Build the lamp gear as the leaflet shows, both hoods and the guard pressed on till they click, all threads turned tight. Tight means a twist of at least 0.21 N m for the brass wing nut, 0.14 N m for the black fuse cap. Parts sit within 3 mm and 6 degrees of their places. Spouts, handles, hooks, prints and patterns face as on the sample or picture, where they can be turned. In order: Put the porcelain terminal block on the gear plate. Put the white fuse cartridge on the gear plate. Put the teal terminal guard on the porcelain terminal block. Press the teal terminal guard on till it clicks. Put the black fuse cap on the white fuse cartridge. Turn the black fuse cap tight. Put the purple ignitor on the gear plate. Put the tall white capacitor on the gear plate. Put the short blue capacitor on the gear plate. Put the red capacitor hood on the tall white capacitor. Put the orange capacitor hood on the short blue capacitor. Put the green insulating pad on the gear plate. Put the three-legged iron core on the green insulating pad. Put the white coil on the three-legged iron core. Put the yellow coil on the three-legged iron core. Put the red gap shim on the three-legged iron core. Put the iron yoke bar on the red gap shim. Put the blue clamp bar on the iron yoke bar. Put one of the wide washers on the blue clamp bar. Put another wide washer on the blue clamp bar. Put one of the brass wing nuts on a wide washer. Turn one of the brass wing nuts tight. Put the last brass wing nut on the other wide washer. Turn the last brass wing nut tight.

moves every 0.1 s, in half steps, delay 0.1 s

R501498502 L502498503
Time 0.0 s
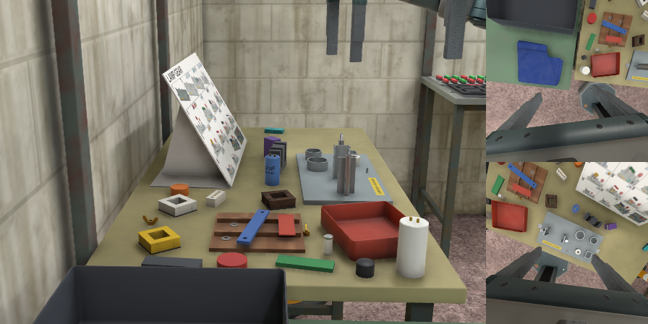C517 R556541582500600500478500598128e561487666 L577526441500600500478500598128e656472411

B502502494
B508508480
R501500502 B516515462
L496502498 B522520448
B525522441
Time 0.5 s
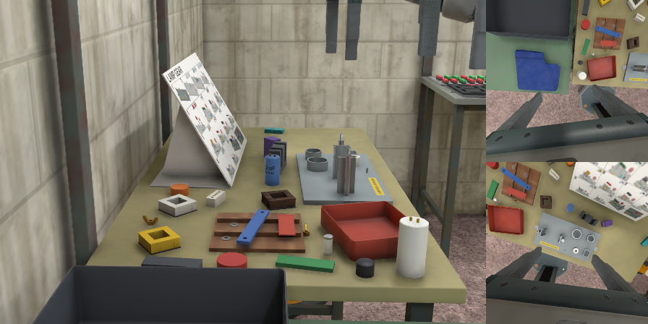C517 R555540588500600500486500599128e564487669 L565525445500600500486500599128e644472410

B525522441
B522519448
B516514462
B507507481
hold
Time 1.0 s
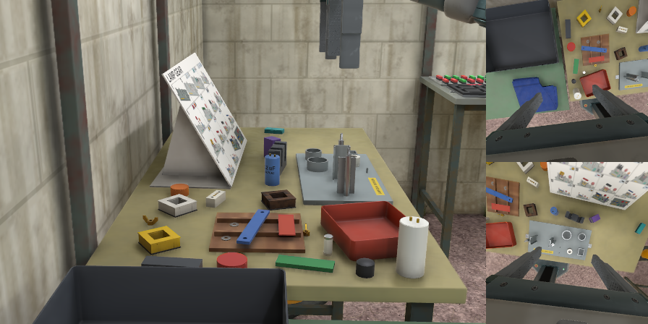C517 R550541599500600500504500600128e577487679 L533526457501600500504500600128e602471408

hold
hold
hold
hold
hold
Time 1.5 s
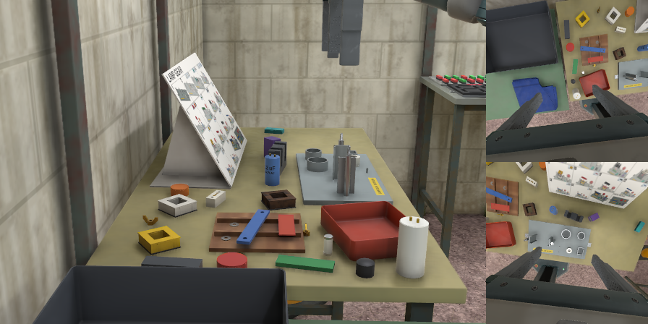C517 R551541599500600500504500600128e577487679 L534526458500600500504500600128e603472409

hold
hold
R493508492500510500460 L506508513500500500460
R477520481500520500460 L505526527500500500460
R456538466500538500460 L506550548500500500460
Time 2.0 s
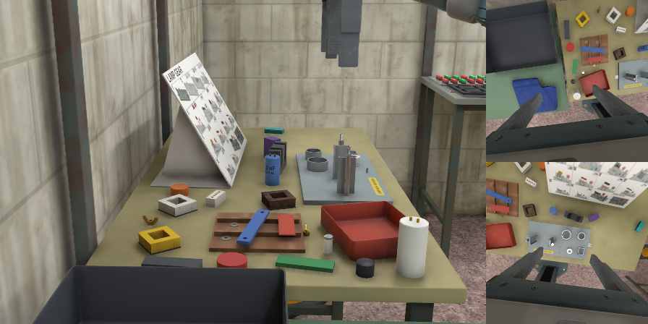C517 R550541599500600500507500600104e577487679 L534527458500600500504500600113e603472409

R437552454500552500460 L506568564500500500460
R424564440500564500460 L510584578500500500460e460508522
R416572434499572503482 L512598586500500500471e454508528
R411576430499576503500 L513610581
R407578427499580503500 L512620570
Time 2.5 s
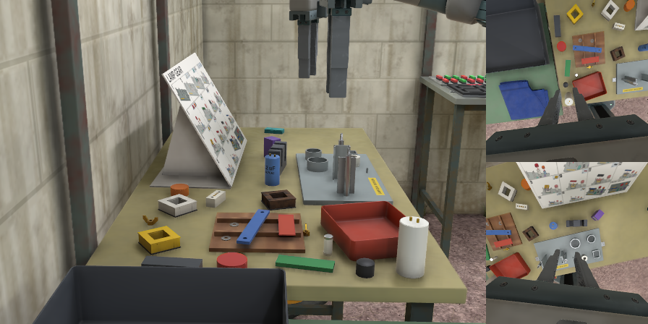C517 R534555586501600500551499586037e566492664 L536546474500600499504501600030e594474413

R407578427499580503500 L510628555
R406578426499580503500e453536402 L509634541e452546517
R406578426499580503500 L506638529e455548518
R406578426499580503500 L505638520501500502500
R409578426499580503500 L505636516
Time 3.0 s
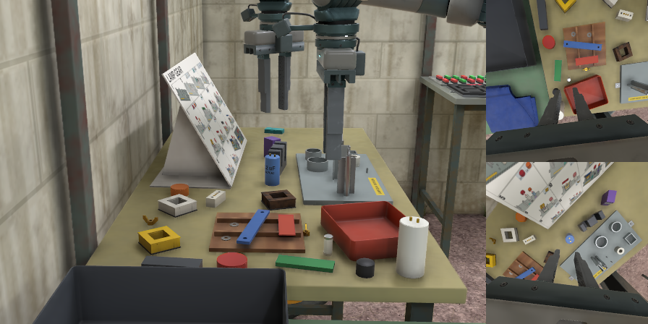C517 R514572570501600500590499544037e556500644 L536574483501600499504501600030e584483417

R407578427499578503500 L503630510e465584505
R407580427499578503500 L503614505e472582503
R410582428499578503500 L503594501e479566503
R414582430500574504500 L503566501
R421580438500570504500 L504542502
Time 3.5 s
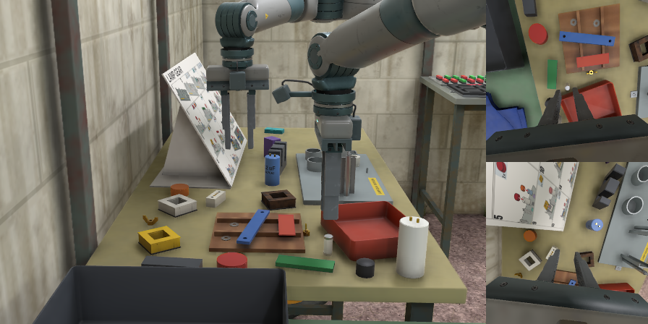C517 R494589554502600500599498488037e551512618 L537598483501600500504500600030e579497418

R439578453500554504500 L502520503
R461572470499536503500 L502508503
R480558486499518503500
R492540495499508503500
R498520501
